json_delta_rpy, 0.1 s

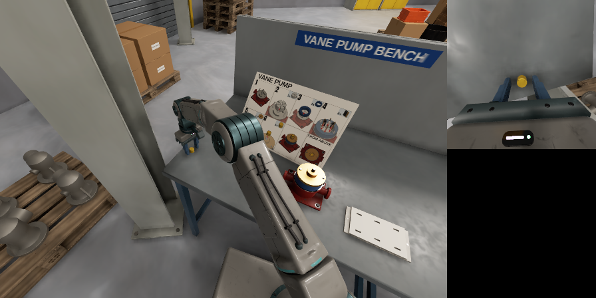R 510 504 878, -1 0 -100, -91 41 0, 46. Base. Camera -1 176 1516, 64 22 -74, 32 -95 0

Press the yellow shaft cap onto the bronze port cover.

{"arm": {"grip": 0.08}}
